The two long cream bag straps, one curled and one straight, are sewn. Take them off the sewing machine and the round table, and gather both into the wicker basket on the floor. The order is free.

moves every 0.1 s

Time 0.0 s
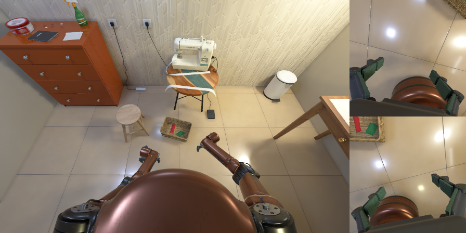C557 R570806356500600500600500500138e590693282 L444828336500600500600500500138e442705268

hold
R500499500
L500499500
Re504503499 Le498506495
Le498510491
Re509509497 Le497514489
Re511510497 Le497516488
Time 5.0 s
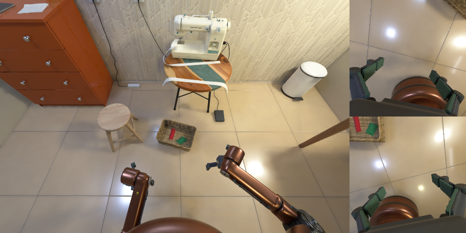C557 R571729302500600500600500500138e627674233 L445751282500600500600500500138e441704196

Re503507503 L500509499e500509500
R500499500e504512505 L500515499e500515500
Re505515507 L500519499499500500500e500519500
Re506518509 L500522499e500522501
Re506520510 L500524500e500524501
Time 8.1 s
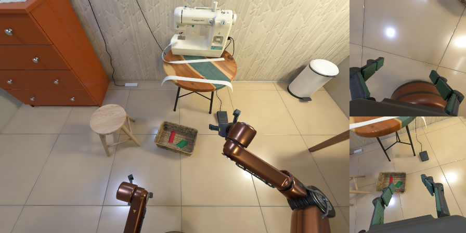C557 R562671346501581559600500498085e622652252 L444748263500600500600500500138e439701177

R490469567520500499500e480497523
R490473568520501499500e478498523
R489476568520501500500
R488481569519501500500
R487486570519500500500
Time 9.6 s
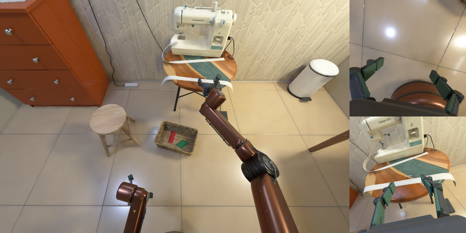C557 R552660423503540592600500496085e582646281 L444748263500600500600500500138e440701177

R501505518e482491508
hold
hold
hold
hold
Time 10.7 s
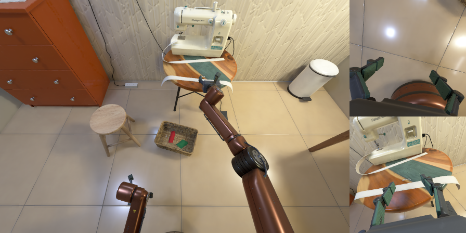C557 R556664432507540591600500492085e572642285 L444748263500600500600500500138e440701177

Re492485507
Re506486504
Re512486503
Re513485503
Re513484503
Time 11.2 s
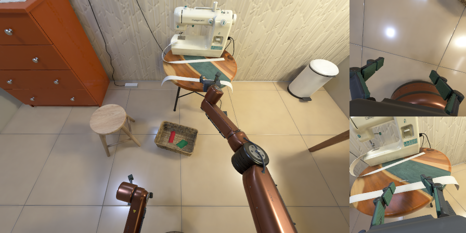C557 R557666434510540591599500490085e572636288 L444748263500600500600500500138e440701177

Re512483503
Re511482503
Re510482504
Re509481504
Re507481504
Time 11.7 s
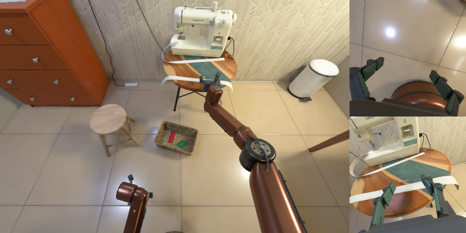C557 R557666434510540591599500490085e576629289 L444748263500600500600500500138e440701177

R501501500500500500497e502482504
R506508505499502500500e486493504
R509515510499503500500e465507503
R508520510e455517501
R504516507e457518499
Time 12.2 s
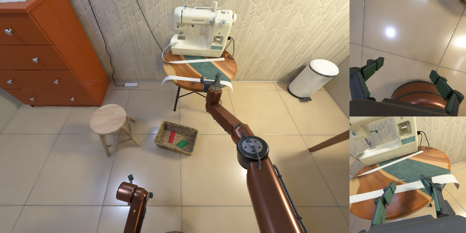C557 R560670436511541591599500487082e568628290 L444748263500600500600500500138e440701177

R501509503e470513498
R500504501e483507499
hold
hold
hold
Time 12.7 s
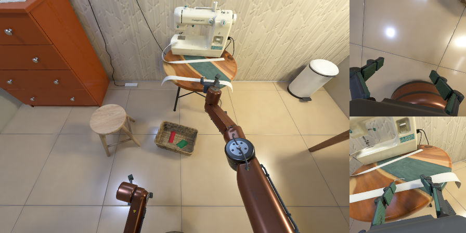C557 R560673437512541591599500487082e561631290 L444748263500600500600500500138e440701177

hold
R500501499
R499506499e495501500
R500508499e491502500
R499505501e489501500
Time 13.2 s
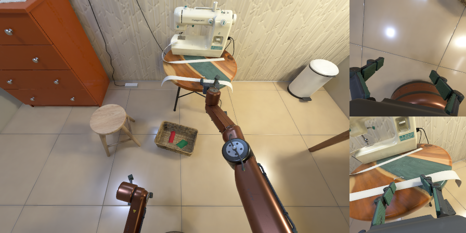C557 R560675437512541590599500487082e560632290 L444748263500600500600500500138e440701177

R498502501e493499500
R499502500e498497501
R502503500500501500500e502496502
R502504499e503495502
Re504495502
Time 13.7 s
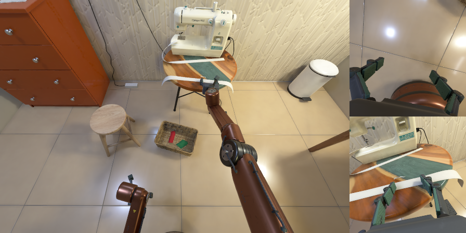C557 R559676438512540591599500486082e559631290 L444748263500600500600500500138e440701177

R500500500500500500500e500500500
Re499502499
hold
hold
hold
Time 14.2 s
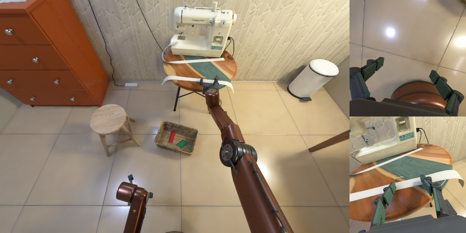C557 R559676438512540591599500486082e558631290 L444748263500600500600500500138e440701177

hold
hold
hold
hold
hold
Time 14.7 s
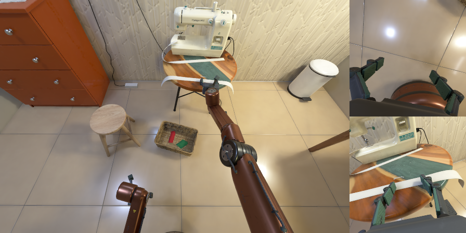C557 R559676438512540591599500486082e558632290 L444748263500600500600500500138e440701177

hold
hold
hold
hold
hold
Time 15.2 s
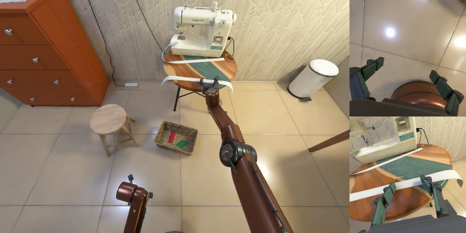C557 R559676438512540591599500486082e558632290 L444748263500600500600500500138e440701177

hold
hold
hold
hold
hold
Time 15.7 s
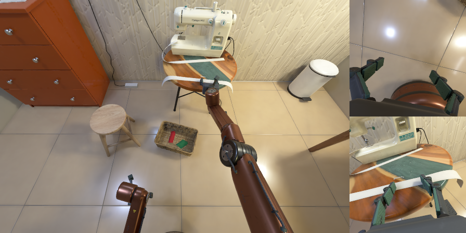C557 R559676438512540591599500486082e558632290 L444748263500600500600500500138e440701177

hold
hold
hold
hold
hold
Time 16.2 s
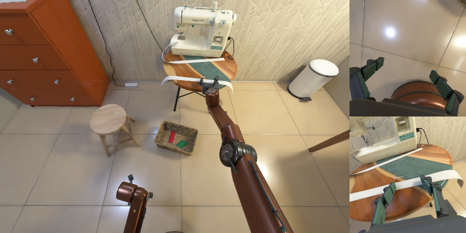C557 R559676438512540591599500486082e558632290 L444748263500600500600500500138e440701177

hold
hold
hold
hold
hold
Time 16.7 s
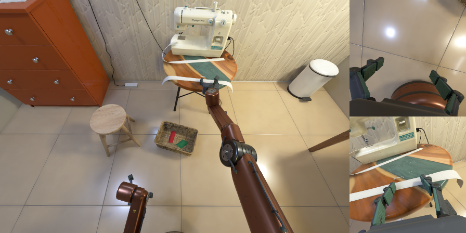C557 R559676438512540591599500486082e558632290 L444748263500600500600500500138e440701177

hold
hold
hold
hold
R500502499
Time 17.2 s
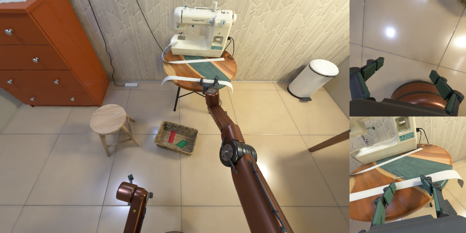C557 R559676438512540591599500486082e558632290 L444748263500600500600500500138e440701177

R500504498
hold
hold
hold
hold
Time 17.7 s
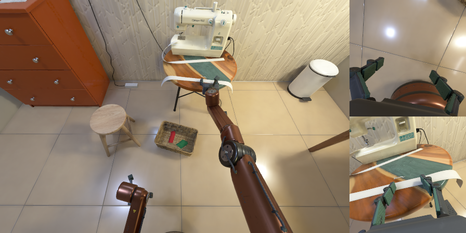C557 R559676438512540591599500486082e558633290 L444748263500600500600500500138e440701177

hold
R500504499499500500490
R500504499499500500490
R499504499499500500490
R500505499499500500490
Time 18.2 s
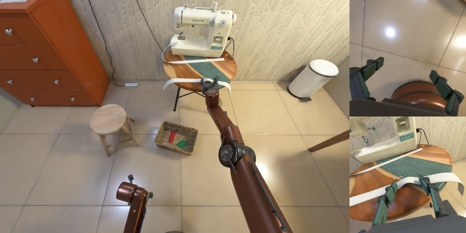C557 R559676438512540591599500486070e558633290 L444748263500600500600500500138e440701177

R500505499499500500490
R500505499499500500490
R500505499499500500490
R500505499499500500490
R500505499499500500490
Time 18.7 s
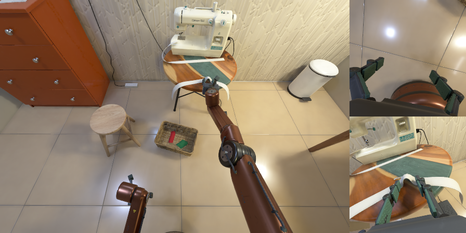C557 R559675438513539591599500486049e558633290 L444748263500600500600500500138e440701177

R500505499499500500490
R500505499499500500490
R500505498499500500490
R499505498499500500490
R499505499499500500490
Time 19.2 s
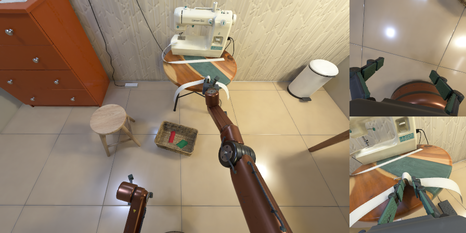C557 R559676438513539591599500486026e558633290 L444748263500600500600500500138e440701177

R499505499499500500490
R500505499499500500490
R500505499498499500491
R500505499499499500493e503497501
R499505499499500501495e503497501
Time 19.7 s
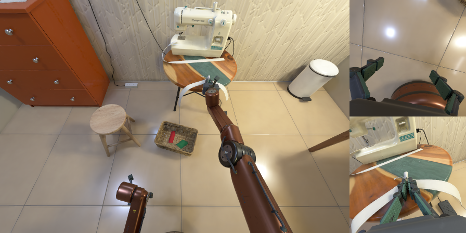C557 R560676438512539591599500487006e558633290 L444748263500600500600500500138e440701177

R499505498499500501500e502498500
Re501499500
hold
hold
R500505499
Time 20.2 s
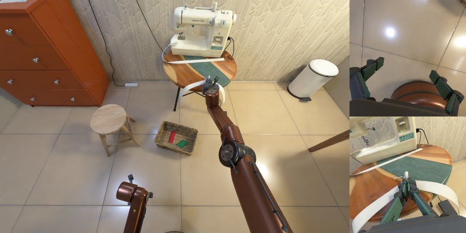C557 R559676438512539591599501486003e558633290 L444748263500600500600500500138e440701177

hold
hold
hold
hold
hold
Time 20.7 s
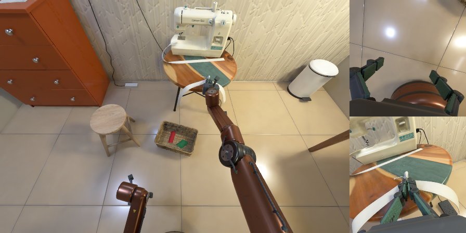C557 R560676438512539591599501486003e558633290 L444748263500600500600500500138e440701177

hold
hold
hold
hold
hold
